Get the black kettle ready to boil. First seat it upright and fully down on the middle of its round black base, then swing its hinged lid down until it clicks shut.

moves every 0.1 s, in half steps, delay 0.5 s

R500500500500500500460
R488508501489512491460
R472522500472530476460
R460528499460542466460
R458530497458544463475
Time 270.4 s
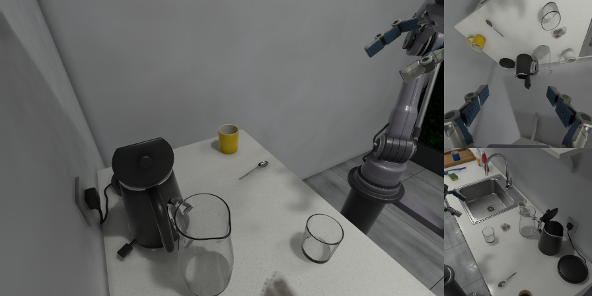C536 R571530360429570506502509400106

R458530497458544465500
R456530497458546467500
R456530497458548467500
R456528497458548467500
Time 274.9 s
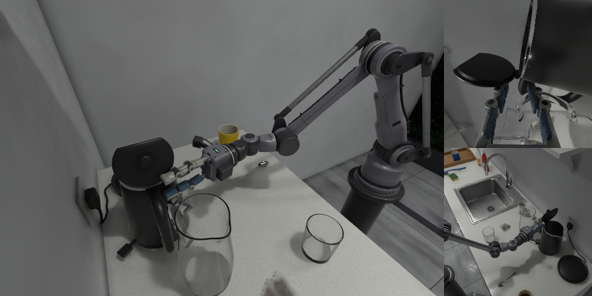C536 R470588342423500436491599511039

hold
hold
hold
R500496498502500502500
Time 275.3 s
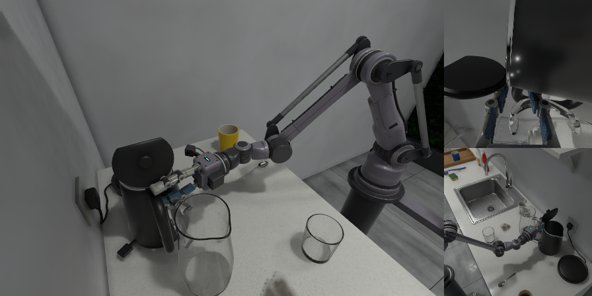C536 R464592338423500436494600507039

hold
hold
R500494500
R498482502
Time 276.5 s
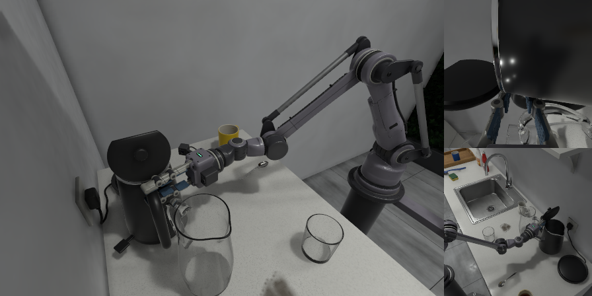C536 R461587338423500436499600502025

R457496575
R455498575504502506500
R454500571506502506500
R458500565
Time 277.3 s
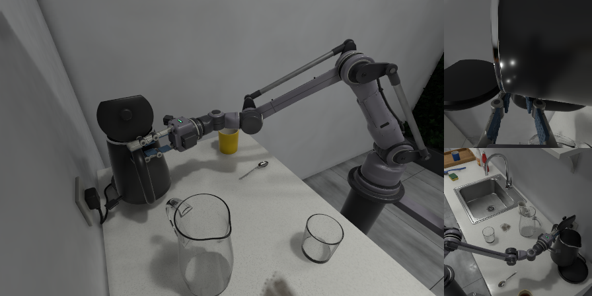C536 R447581363423500436498600502025

hold
hold
R502494498504500506500
hold
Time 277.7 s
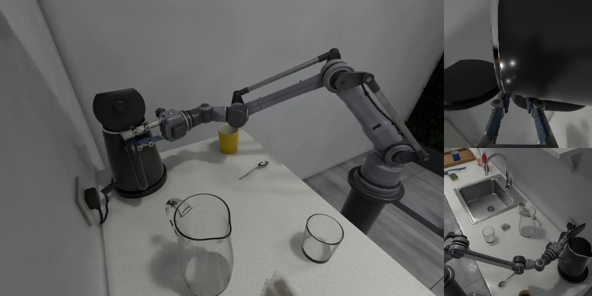C536 R438582378423500436498600503025

hold
R504508502
R504518502506500504500
R502520502
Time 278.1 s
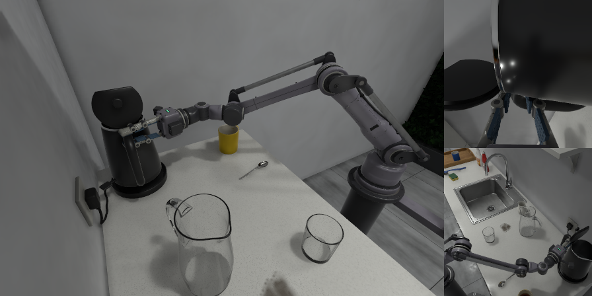C536 R435582381423500437498600503025

R502516500
R502512500
R500508500
hold
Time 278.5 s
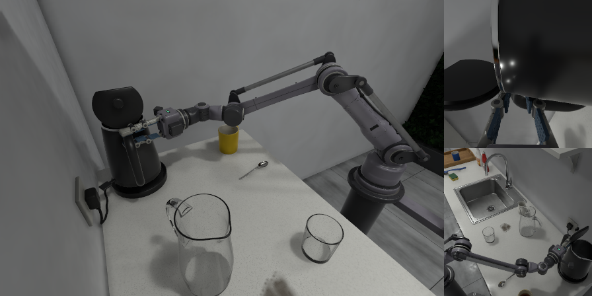C536 R436582381423499437497600503025

R500500500
hold
hold
R500502500502500500514
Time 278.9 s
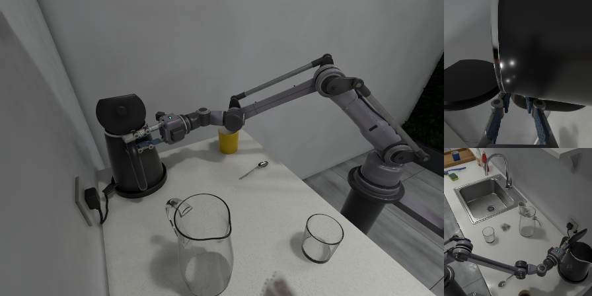C536 R436588381423500437497600504025

R504500502
R529498512
R551492521502502500500
R555478509503508492500
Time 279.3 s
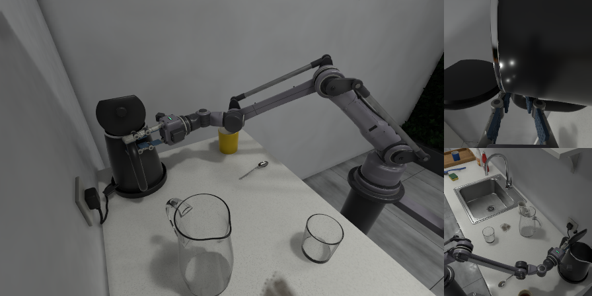C536 R436588381423500437497600503025

R543464489505516484500
R524452472509520477500
R508444469508524475461
R490438473508526473500
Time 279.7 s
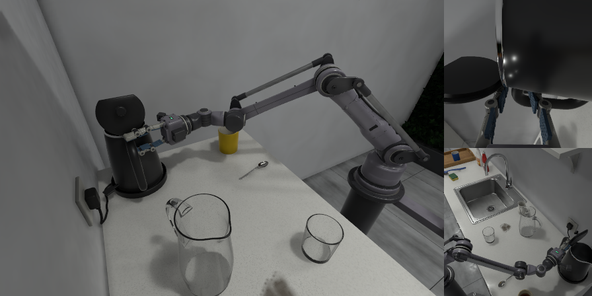C536 R439588382423500437497600504039

R479438479508526473500
R469442488508526473500
R468450494508526475500
R466464506508526475500
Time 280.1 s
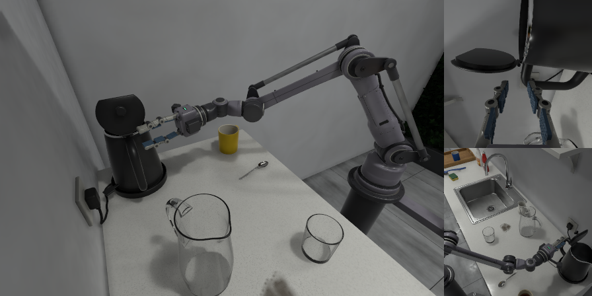C536 R448581381417511445508599507039

R467478518506526474500
R472488530506526474500
R476494534508526475500
R478500539507522482500
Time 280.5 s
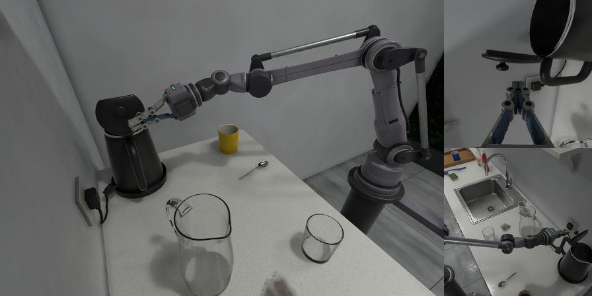C536 R444568376412531463529595510000

R479504545505516488500
R477510552504508494500
R475514550
R477520548500500500500
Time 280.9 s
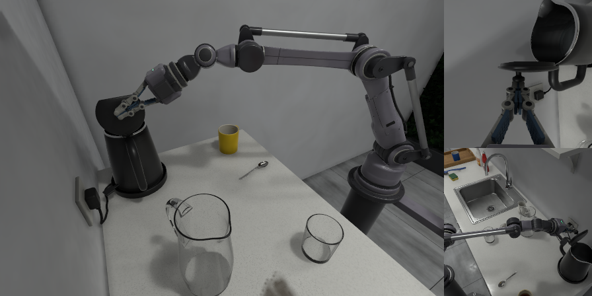C536 R438562378414547479546588508000

R479524543
R482526537
R484526533
R489524521
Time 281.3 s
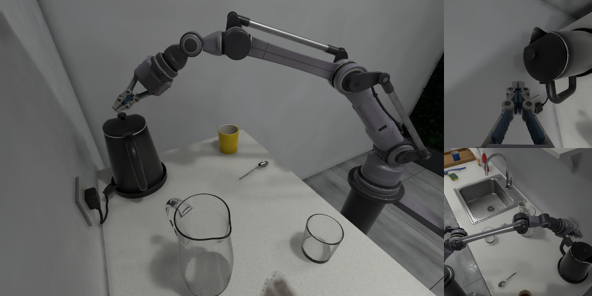C536 R432562389419559493558581505000

R495520512
R500518504
R500516502
R500516502
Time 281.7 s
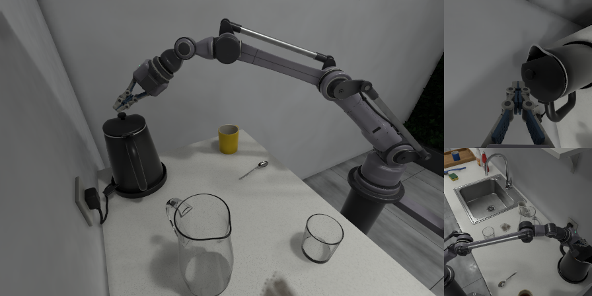C536 R428566397419559493559581505000

R500510500
hold
hold
R514490499
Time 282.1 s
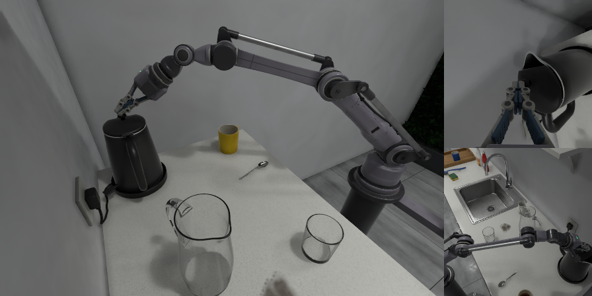C536 R426571401419558493558581505000

R532470500500502496540
R550454499500502498540
R564452498500500500540
R574454497500500500540
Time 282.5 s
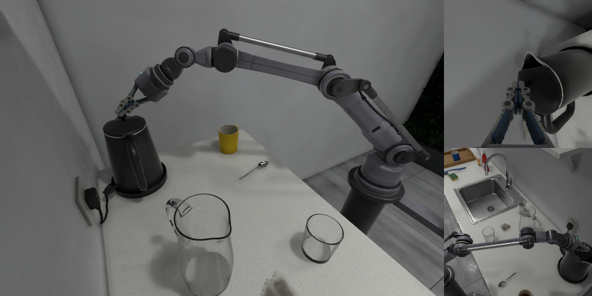C536 R426572401419558493557582505000

R580454499500500500540
R580454497500500500540
R574458497500500500540
R548474499500500498519
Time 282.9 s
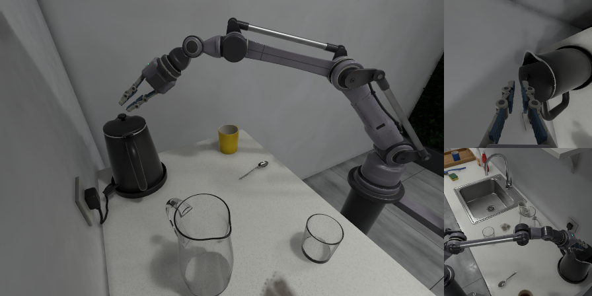C536 R434565401419559494559581504025

hold
hold
hold
hold
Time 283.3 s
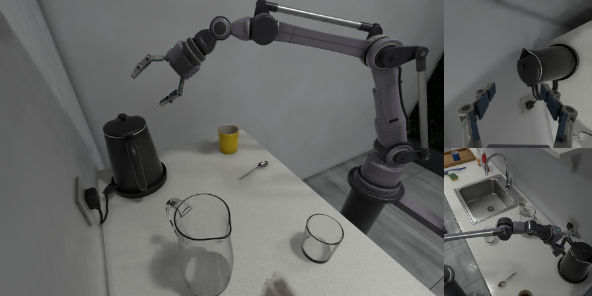C536 R449556401419558494558581505087

hold
hold
hold
hold
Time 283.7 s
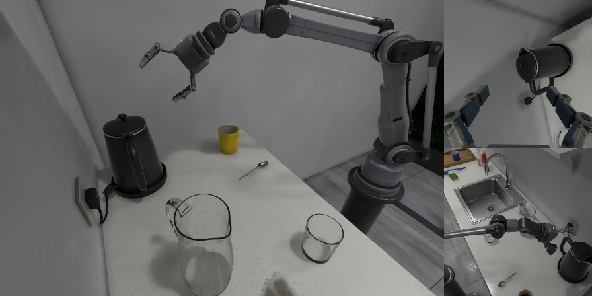C536 R455553401419559494559581505106

hold
hold
hold
hold
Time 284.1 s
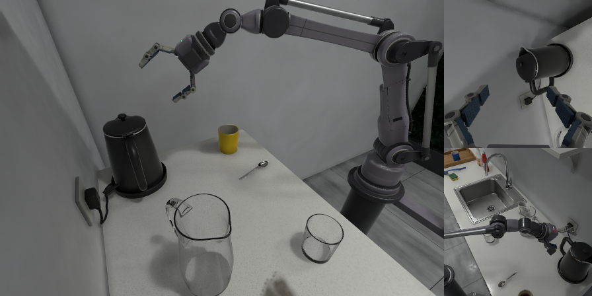C536 R455553401420559494559581505106

hold
hold
hold
hold
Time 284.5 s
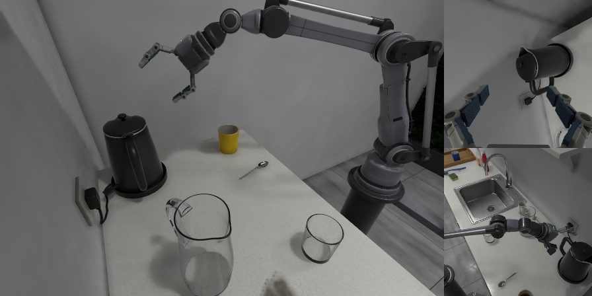C536 R455553401420559494559581505106

done
